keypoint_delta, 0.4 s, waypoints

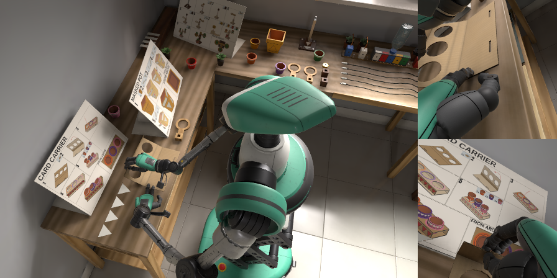R -359 1339 730, -70 72 5, -67 -67 33, 0, tips 16 62 117, 23 71 125, 6 72 125, -10 43 56, -22 42 51. L -264 1410 569, -2 100 4, 6 4 -100, 47, tips 52 -87 76, 24 -142 99, 2 -155 99, -10 -38 59, -21 -38 55. Base. Camera 2153, 0 83 56, 100 0 0

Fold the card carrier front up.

R565464476487488506489486506t504518487i499481494m500479492r500500500l500500500 L498515504504494493505504464i504508508m500508509r500500500l501501500 B500500500
